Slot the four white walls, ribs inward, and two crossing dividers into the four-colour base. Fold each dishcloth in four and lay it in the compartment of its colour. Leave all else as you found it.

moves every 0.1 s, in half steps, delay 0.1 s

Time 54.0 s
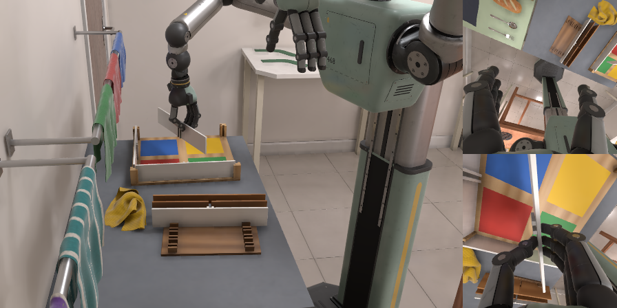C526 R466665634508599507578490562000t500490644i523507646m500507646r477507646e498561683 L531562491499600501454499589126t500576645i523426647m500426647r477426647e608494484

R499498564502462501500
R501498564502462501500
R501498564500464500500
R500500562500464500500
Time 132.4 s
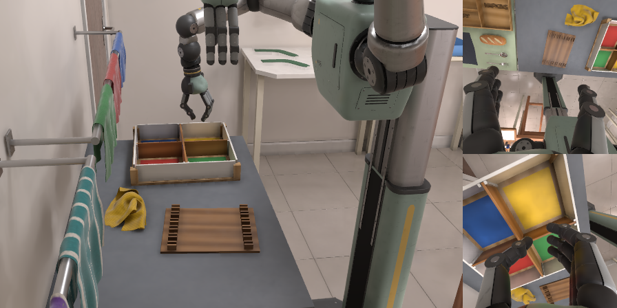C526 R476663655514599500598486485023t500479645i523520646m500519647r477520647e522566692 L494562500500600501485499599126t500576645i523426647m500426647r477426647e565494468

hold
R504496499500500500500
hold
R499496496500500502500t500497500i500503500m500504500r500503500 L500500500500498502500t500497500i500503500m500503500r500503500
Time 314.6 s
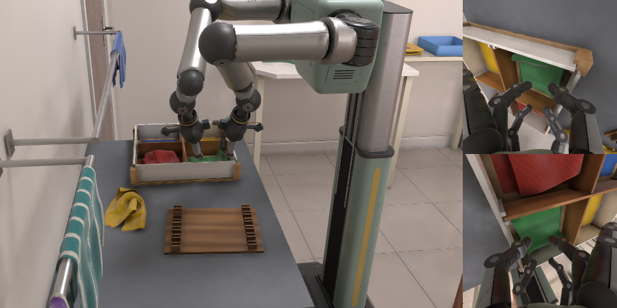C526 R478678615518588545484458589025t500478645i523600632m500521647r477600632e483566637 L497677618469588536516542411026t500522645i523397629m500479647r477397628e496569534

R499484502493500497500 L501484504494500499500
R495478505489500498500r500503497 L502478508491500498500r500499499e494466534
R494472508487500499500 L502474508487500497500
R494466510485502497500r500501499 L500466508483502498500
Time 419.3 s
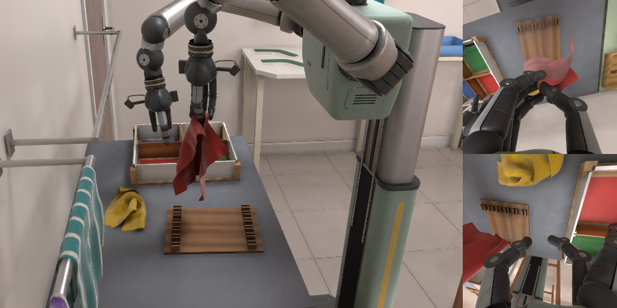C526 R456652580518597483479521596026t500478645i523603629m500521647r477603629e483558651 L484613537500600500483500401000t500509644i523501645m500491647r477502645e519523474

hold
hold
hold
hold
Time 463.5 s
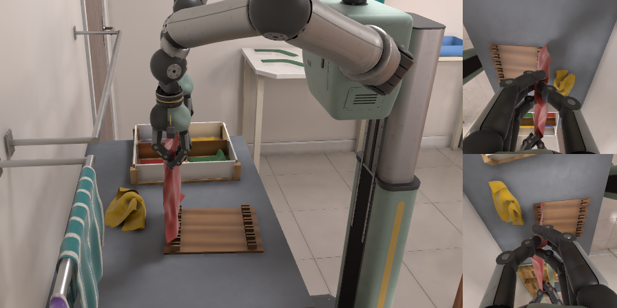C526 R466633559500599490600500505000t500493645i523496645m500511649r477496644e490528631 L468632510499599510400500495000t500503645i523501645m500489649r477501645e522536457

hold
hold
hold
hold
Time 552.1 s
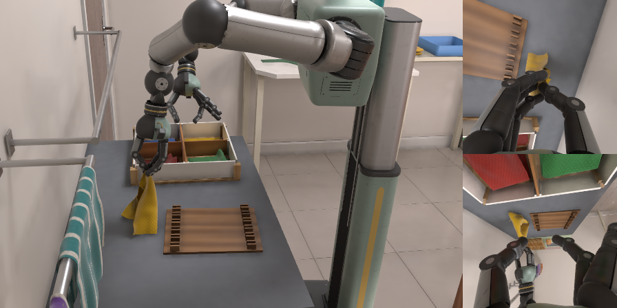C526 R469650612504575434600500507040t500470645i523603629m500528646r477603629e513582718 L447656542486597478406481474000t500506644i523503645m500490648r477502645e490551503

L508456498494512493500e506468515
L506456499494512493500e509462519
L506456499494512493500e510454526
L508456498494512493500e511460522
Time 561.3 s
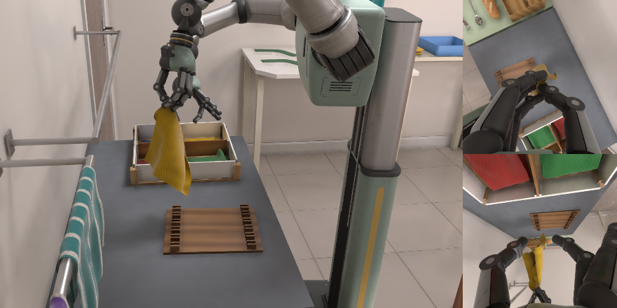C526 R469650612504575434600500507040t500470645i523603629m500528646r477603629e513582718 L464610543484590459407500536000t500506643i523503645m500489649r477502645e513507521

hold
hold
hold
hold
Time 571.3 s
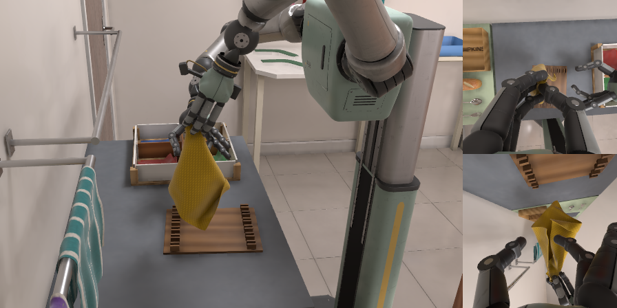C526 R476649549491548413600500490046t500468645i523603629m500531646r477603629e506598683 L481613516456590499498500600000t500506643i523503645m500489649r477502645e540514457

R503498497 L504500501
L502500501500502500500
hold
hold
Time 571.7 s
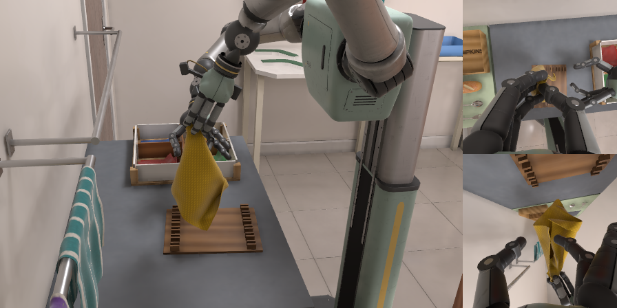C526 R476648548491547412599500489046t500468645i523603629m500531646r477603629e506598683 L482613517456590501502500600000t500506643i523503645m500489649r477502645e541515456

hold
hold
hold
R501498498 L504498499
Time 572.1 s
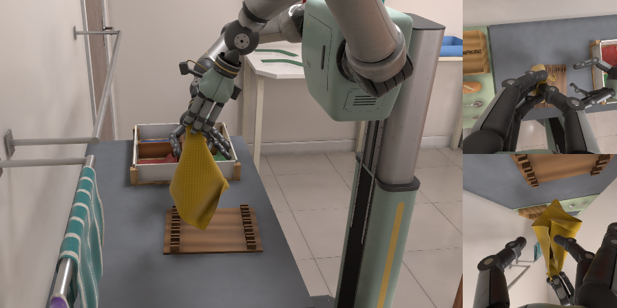C526 R476648548491547412599500489046t500468645i523603629m500531646r477603629e506598683 L482613517456590501502500600000t500506643i523503645m500489649r477502645e541515456

L503498497
hold
hold
hold
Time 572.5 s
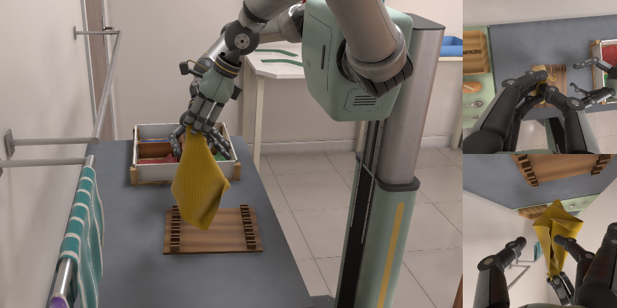C526 R476648548491547412599500489046t500468645i523603629m500531646r477603629e506598682 L482613516456590501502500600000t500506643i523503645m500489649r477502645e541515456

hold
hold
hold
hold
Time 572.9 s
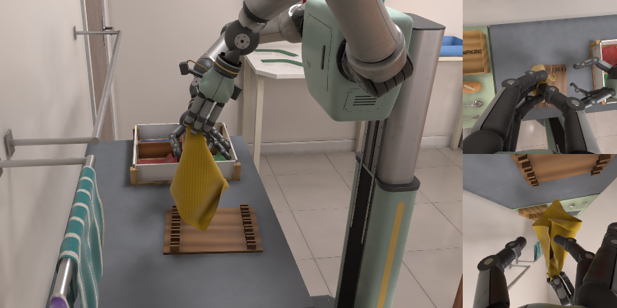C526 R476648548491547412599500489046t500468645i523603629m500531646r477603629e506598682 L482613516456590501502500600000t500506643i523503645m500489649r477502645e541515456

hold
hold
hold
hold
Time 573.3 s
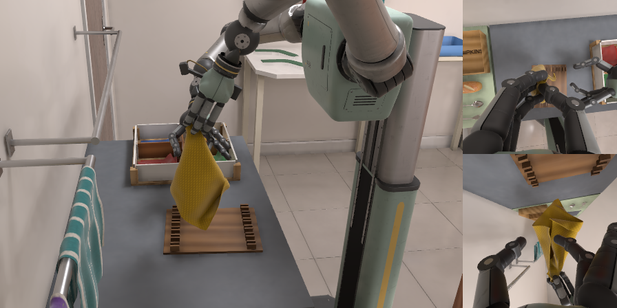C526 R476648548491547412599500489046t500468645i523603629m500531646r477603629e506598682 L482613516456590501502500600000t500506643i523503645m500489649r477502645e541515456

hold
hold
hold
hold
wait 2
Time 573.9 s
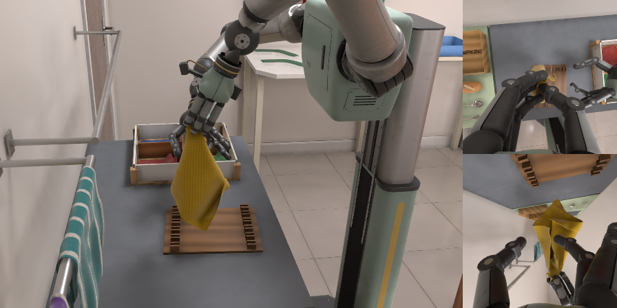C526 R476648548491547412599500489046t500468645i523603629m500531646r477603629e506598682 L482613516456590501502500600000t500506643i523503645m500489649r477502645e541515456

hold
R503500495m500499500
R504498491t500501500
R505498488t500502500i500499501m500496500r500499501
R506496484t500506499i500496503m500491498r500495504
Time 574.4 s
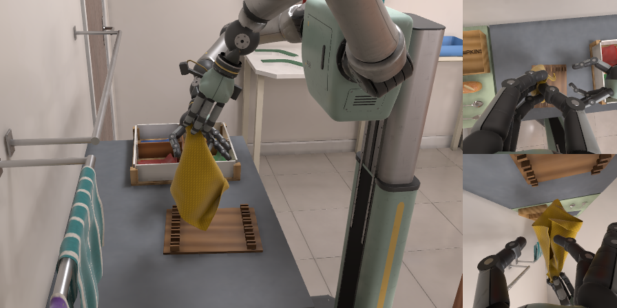C526 R477648547491547412599500489045t500468645i523603629m500530646r477603629e505599682 L482613516456590501502500600000t500506643i523503645m500489649r477502645e541515456

R509498479t500502500i500499500m500498500r500501500e486502485
R509498477t500503500m500497500r500501500e483500481
R509498475t500505499i500498501m500494499r500498502
R506496474t500502501i500502499m500498501r500501499
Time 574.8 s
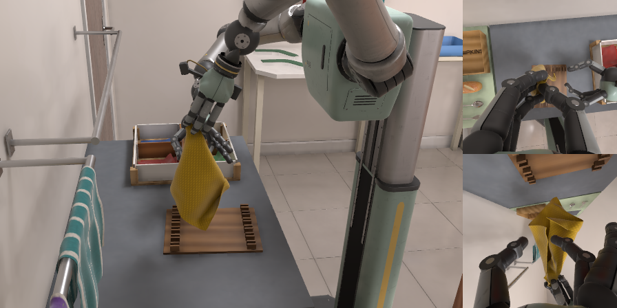C526 R478648543491547412599500490037t500471645i523600630m500526646r477602630e503599679 L482613516456590501502500600000t500506643i523503645m500489649r477502645e541515456

R506500474t500501500m500499500r500500499
R504502474t500504499i500498502m500495499r500501499
R502502475t500502500i500500499m500499500r500503497
R498504476i500500499m500498500
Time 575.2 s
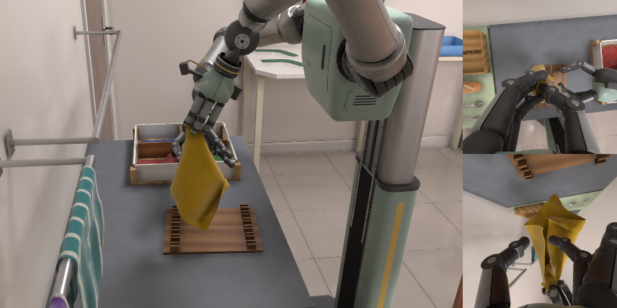C526 R479649537491547412599500490028t500475644i523601631m500521645r477598633e500601674 L482613516456590501502500600000t500506643i523503645m500489649r477502645e541515456

R500506475t500504499i500498502m500494499r500502498
R499506478t500501501i500502499m500499501r500504496
R499506480m500501501
R498504484t500503500i500499501m500497500r500504497
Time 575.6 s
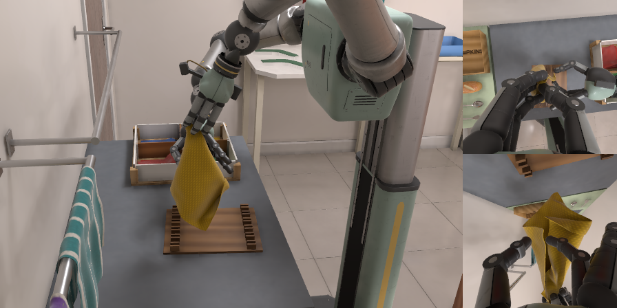C526 R478650532491547412599500490024t500477644i523602630m500518646r477598633e497604669 L482613516456590501502500600000t500506643i523503645m500489649r477502645e541515456

R499502488t500501500i500500499m500500501r500505496
R500502492m500499500
Rt500504499i500499500m500495499r500501499
Rt500502500i500502499m500501500r500501499
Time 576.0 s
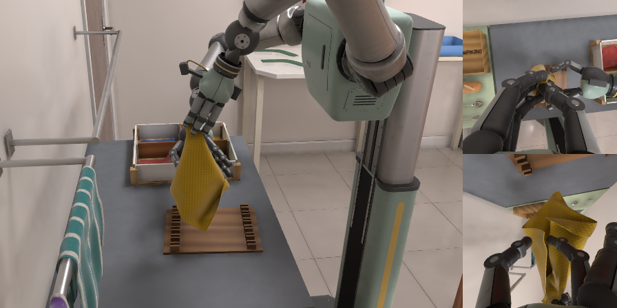C526 R478651529491547412599500490023t500478645i523601630m500518647r477601631e496605667 L482613516456590501502500600000t500506643i523503645m500489649r477502645e541515456

Rt500501500m500499500
Rt500503501m500497501r500502498
Rt500504500
Rt500504500m500495500
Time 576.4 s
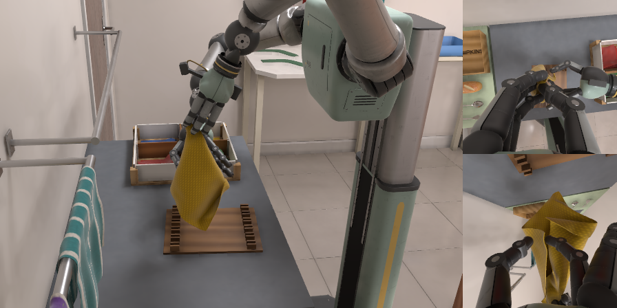C526 R478651529490547412599500489019t500480645i523603629m500516646r477600631e496605667 L482613516456590501502500600000t500506643i523503645m500489649r477502645e541515456

Rt500505500m500494500
Rt500505500m500495500
Rm500495500
Rt500505500m500494500
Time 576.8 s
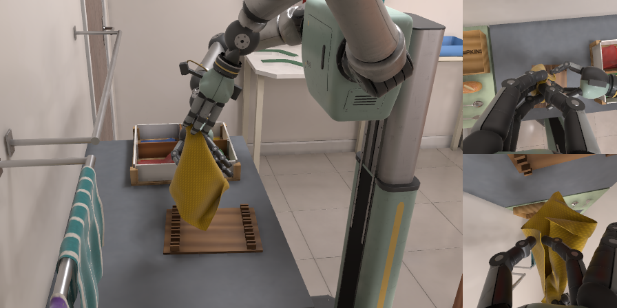C526 R478651529491547412599500489006t500486645i523603629m500509647r477600632e496605667 L482613516456590501502500600000t500506643i523503645m500489649r477502645e541515456

Rt500505500
Rt500505500
Rt500505500m500495499
Rt500506500m500494499
Rt500507499
Rt500505498m500493497
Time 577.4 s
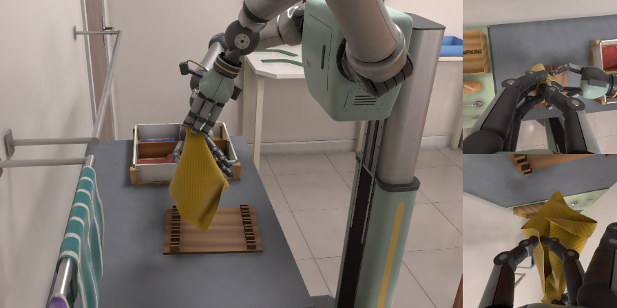C526 R478651529490547412599500489000t500489646i523603629m500506648r477600632e496605667 L482613516456590501502500600000t500506643i523503645m500489649r477502645e541515456

Rt500509496i500498501m500487494r500501499
Rt500512494i500495505m500482491r500497502
Ri500492507m500481491r500494505
Ri500493506r500494505
Ri500493505r500496503
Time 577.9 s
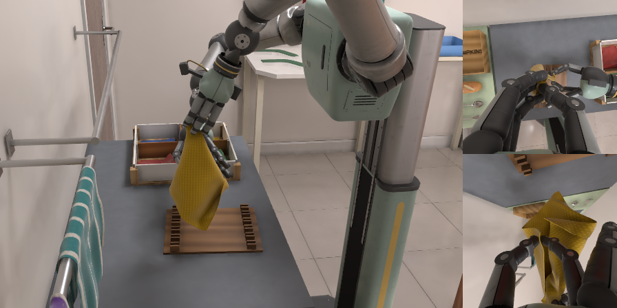C526 R478651529490547412599500489000t500490646i523597634m500506648r477595636e496605667 L482613516456590501502500600000t500506643i523503645m500489649r477502645e541515456

Rr500496503
Ri500497502
hold
hold
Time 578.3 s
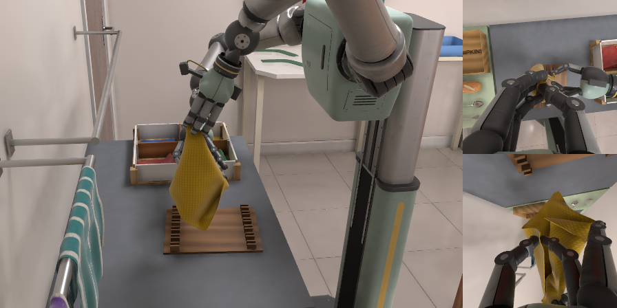C526 R478651529491547412599500489000t500490646i523588641m500506648r477591639e496605667 L482613516456590501502500600000t500506643i523503645m500489649r477502645e541515456

R502496501502500500500r500499501
R500494502i500502499 L503500497
R500492502504498499500 L503500495502500500500
R501490504508498500500 L503500493503500497500
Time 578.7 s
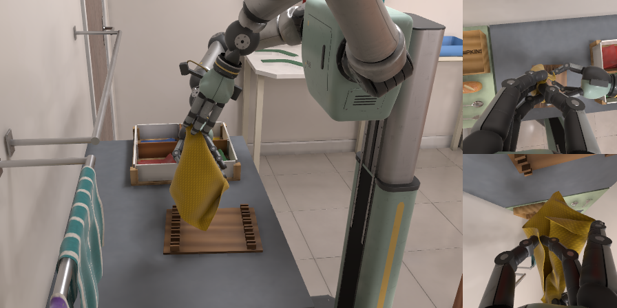C526 R478651529491548413599500490000t500490646i523587641m500506648r477589640e496604667 L482614516456590501502500600000t500506643i523503645m500489649r477502645e541515456

R501488504510496500500 L504500491503500497500
R503488505510496500500 L504502491503500497500
R502484508512496499500 L504502489505500497500
R502480510514496499500 L504502489507502496500
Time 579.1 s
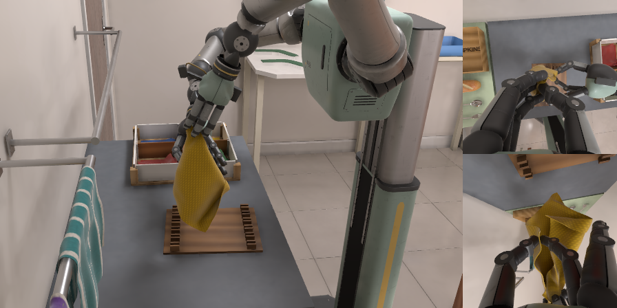C526 R478649531493555417600501492000t500490646i523589640m500506648r477589640e493600665 L482614514459591504502497600000t500506643i523503645m500489649r477502645e542517452

R502478508518494500500 L505502486507502496500e509528469
R500478510520494499500 L505504485507500494500e508534465
R500478510518494500500 L504504483507500494500e509536467
R500478510518494500500 L504502483507500496500e511534469
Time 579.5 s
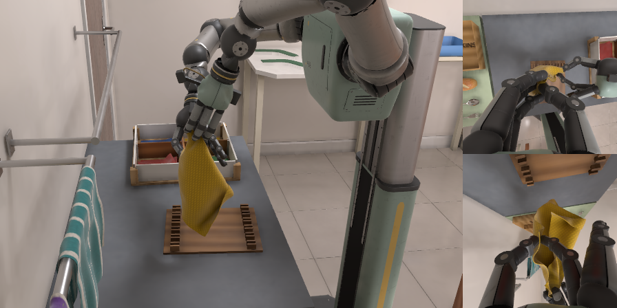C526 R477644533496565424600501496000t500490646i523589640m500506648r477589640e489592662 L482615511462592509502491600000t500506643i523503645m500489649r477502645e545523445

R500476510520494499500 L505504485507500496500e511530471
R502476510520494497500 L505504486507500494500
R500476510518494500500 L504506489509502494500
R500476510518492500500 L502506491509502494500
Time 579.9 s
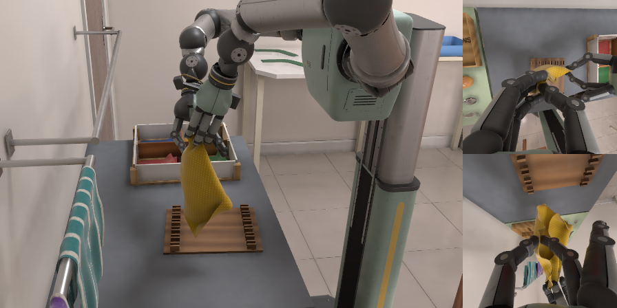C526 R477640535500575434600501501000t500490646i523589640m500506648r477589640e485583657 L483616507466593515502485599000t500506643i523503645m500489649r477502645e549529439

R502478510520492499500 L503506493507500496500
R502478508518494500500 L503506495507500496500
R501478506519494502500 L503508497509502496500
R501478506519494502500 L502510500509502496500e503528485
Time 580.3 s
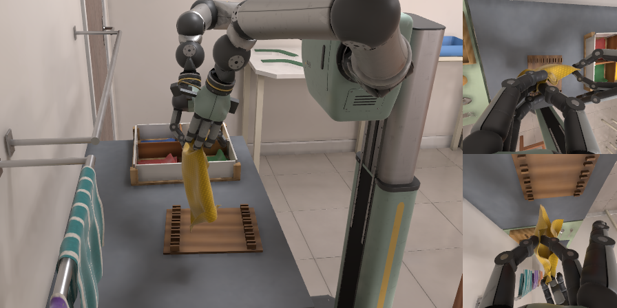C526 R477635537503584446600501507000t500490646i523589640m500506648r477589640e482575651 L483618506469593521502478598000t500506643i523503645m500489649r477502645e551534435

R501478506519494502500 L502510500509500496500e497532488
R501478506519494502500 L502510501509500496500e498528490
R501478504519494504500e494452458 L501510504509502496500e500522490
R503480503519494504500e499442459 L501510504507502496500e496518493
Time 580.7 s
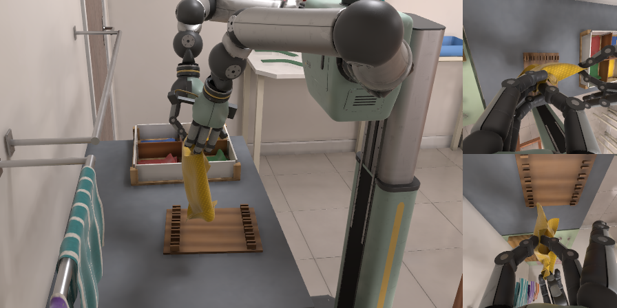C526 R476631538504591458599501511000t500490646i523589640m500506648r477589640e480566643 L483621506472592528502471596000t500506643i523503645m500489649r477502645e552540432

R503480503519494504500e502436456 L501510506507502496500
R503480505519494504500e506434457 L502510508509502496500
R503478503517494504500e510434456 L502512508509500496500
R503478503517494504500e514434456 L502512508509500496500
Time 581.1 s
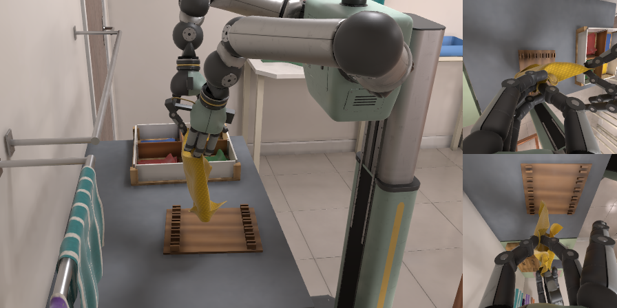C526 R476627539503596472599502516000t500490646i523589640m500506648r477589640e480552634 L483623507476591535503465594000t500506643i523503645m500489649r477502645e552544430

R503480503519494504500e518438453 L500512510509502496500
R503480505519494504500e518450453 L500512510509502496500
R501480504519494504500e519454452 L501514512510502498500
R503480503519494504500e525448449 L501514512510502498500
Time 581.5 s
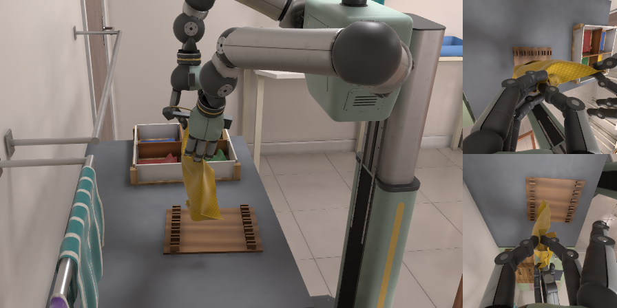C526 R476622540501599486598502521000t500490646i523589640m500506648r477589640e484539624 L483627508479589541502458591000t500506643i523503645m500489649r477502645e552547429

R503478503517494504500e529446450 L500512510509502496500
R503478503517494504500e533448449 L500512510509502496500
R503480505519494504500e537452446 L500514510509502496500
R501482506517494504500e538456446 L500514510509500496500
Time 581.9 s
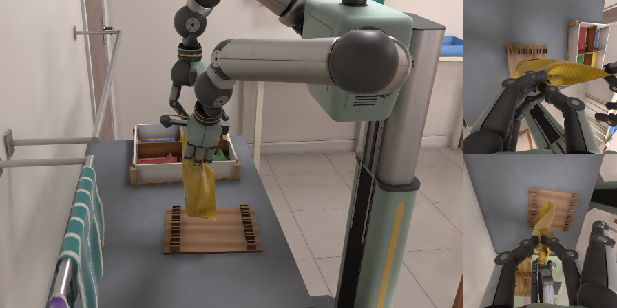C526 R476618540498600500597502526000t500490646i523589640m500506648r477589640e491527614 L482630510483586548503452588000t500506643i523503645m500489649r477502645e551549428

R501482504517494502500 L500512510510500498500
R501484504515496503500 L502510508508502498500
R503486503513496503500e524484461 L502508508505502497500
R503486505511496504500e527482465 L500508508505500497500
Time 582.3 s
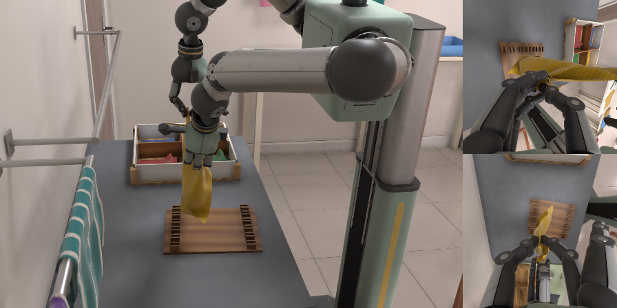C526 R476615541496599512596501530000t500490646i523589640m500506648r477589640e498520603 L482633512485583554502446584000t500506643i523503645m500489649r477502645e551552428

R503488505509496502500e525484467 L500506508506500499500
R503490503509498502500e522488470 L503504505504502499500
R503492503506498501500e515492478 L503504503
L501502504502500500500
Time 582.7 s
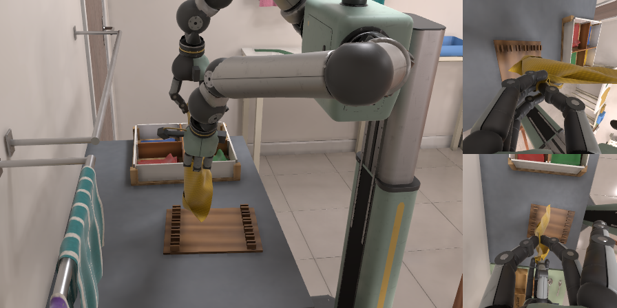C526 R476612541494598519595500532000t500490646i523589640m500506648r477589640e503516597 L482634513487581557502443582000t500506643i523503645m500489649r477502645e550554428

hold
R501498504500500502500
hold
hold
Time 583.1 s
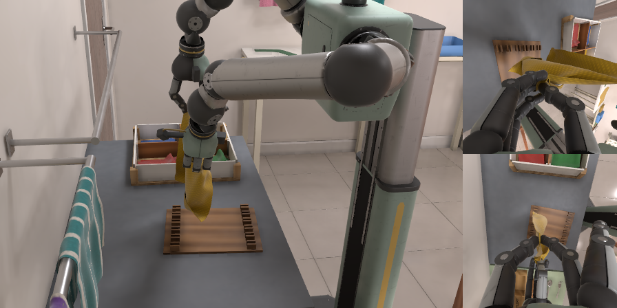C526 R476612542493598520595500532000t500491646i523589640m500506648r477589640e504515596 L482635513487581557502442582000t500506643i523503645m500489649r477502645e550554428

hold
hold
L501500504
R501498506 L501500506
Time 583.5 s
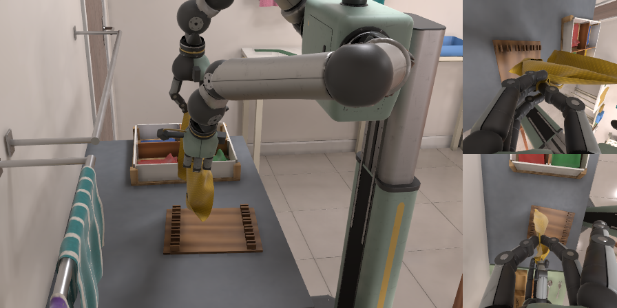C526 R476612542493598520595500532000t500491646i523589640m500506648r477589640e504515596 L482635513487581557502442582000t500506643i523503645m500489649r477502645e550554428

hold
hold
hold
L502498501
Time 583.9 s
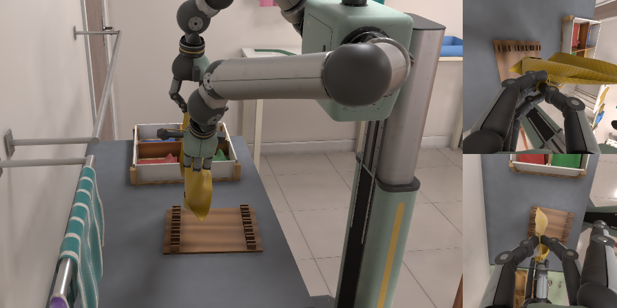C526 R476612542493598520595500532000t500491646i523589640m500506648r477589640e504515596 L482635514487581557502442582000t500506643i523503645m500489649r477502645e549554428

hold
hold
hold
hold
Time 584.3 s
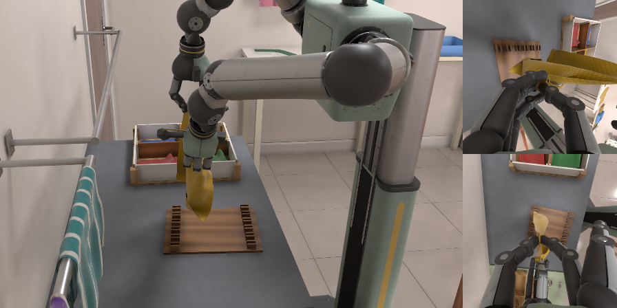C526 R476612542493598520595500532000t500491646i523589640m500506648r477589640e504515596 L482635513487581557502442582000t500506643i523503645m500489649r477502645e549554428

hold
hold
hold
hold
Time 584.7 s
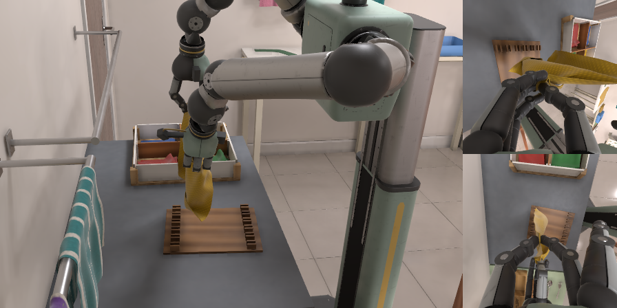C526 R476612542493598520595500532000t500491646i523589640m500506648r477589640e504515596 L482635513487581557502442582000t500506643i523503645m500489649r477502645e549554428

hold
hold
hold
hold
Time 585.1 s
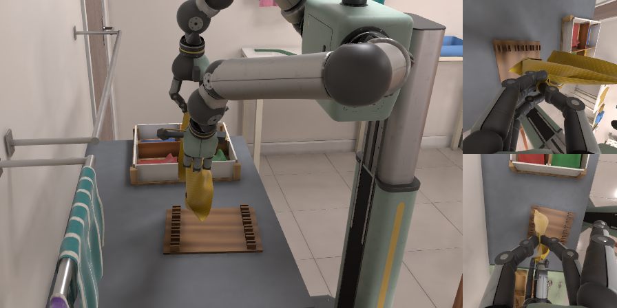C526 R476612542493598520595500532000t500491646i523589640m500506648r477589640e504515596 L482635513487581557502442582000t500506643i523503645m500489649r477502645e549554428

hold
hold
L502496500
L503492497t500500499i500494501m500505497r500495501
L503492497t500513501i500481502m500493498r500481502
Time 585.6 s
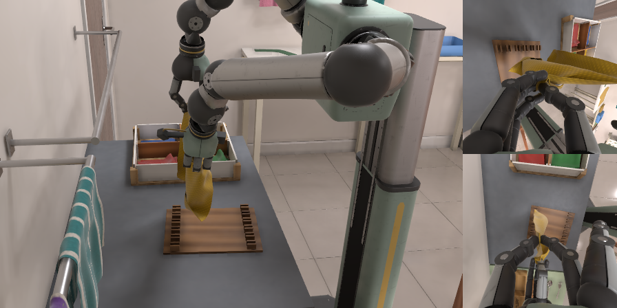C526 R476612542493598520595500532000t500491646i523589640m500506648r477589640e504515596 L482635513487581557502442582000t500506643i523503645m500489649r477502645e550554428

L503492497t500523502i500472502m500483498r500472502
L501492498t500524501i500479501m500481499r500478501
L501490498i500482500r500482500
L503492497t500509500
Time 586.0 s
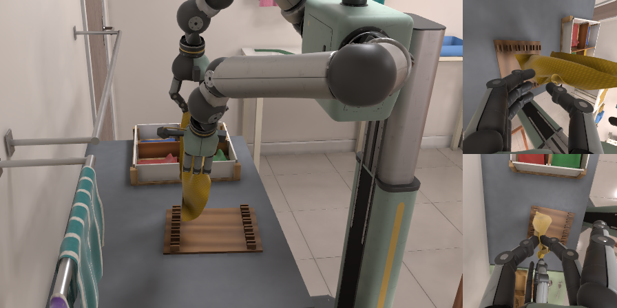C526 R476612542493598520595500532000t500491646i523589640m500506648r477589640e504515596 L482633512487581557502442582021t500519645i523483647m500480647r477483647e551554427

L503492497
L503492497
L501490498
L501490498
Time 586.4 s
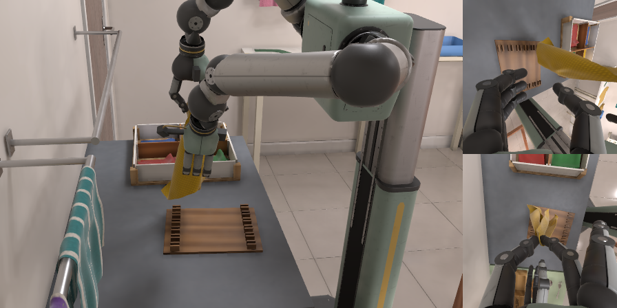C526 R476612542493598520595500532000t500491646i523589640m500506648r477589640e504515596 L482632511487581557502442582044t500531645i523471646m500470647r477470646e552554427

L503492497
R503498503 L503494497499498496500
L503496497499494494500
R503496503502498500500 L503498497498492492500
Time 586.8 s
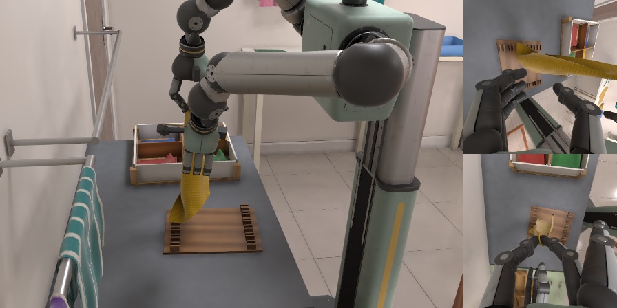C526 R476612542493598520595500532000t500491646i523589640m500506648r477589640e504515596 L482630510487581557501443582044t500531645i523470646m500470647r477470646e553553427

L505496495498492490500
R501498504502498501500 L506496492497488486500
R501498506505498503500 L506496490494486485500
R503496505505498503500 L505496486494484483500
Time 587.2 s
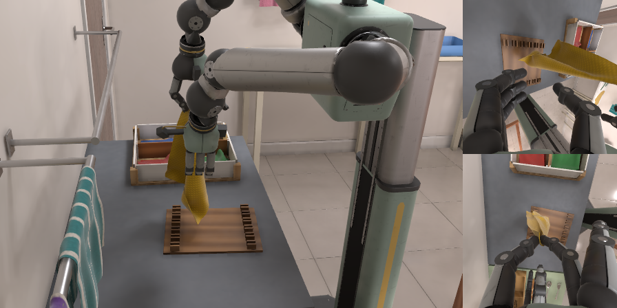C526 R476612542493597521594500534000t500491646i523589640m500506648r477589640e505515595 L483630508490583555490444582044t500532645i523470646m500470647r477470646e553553427

R504496507504498501500 L506494484495482481500
R502498508504496501500 L508494484495480479500
R501498506505496503500 L509496486494480477500
R501496506505498503500 L507496486494480477500e488484509
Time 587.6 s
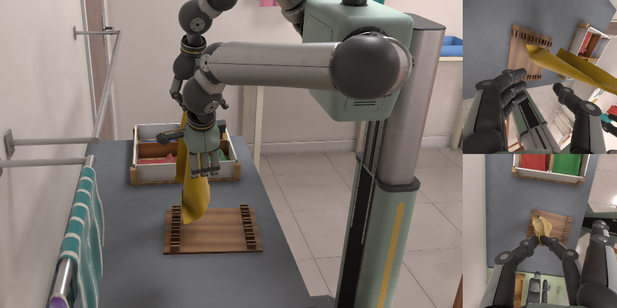C526 R476611543491597524594500535000t500491646i523589640m500506648r477589640e507514593 L484629504494585552474449582044t500532645i523470646m500470647r477470646e552551428

R501496506504498501500 L507496486495480479500
R503498505504496501500 L507496486495480479500
R503498505504496501500 L507498488497480480500
R503498505505498503500 L508502492500478482500
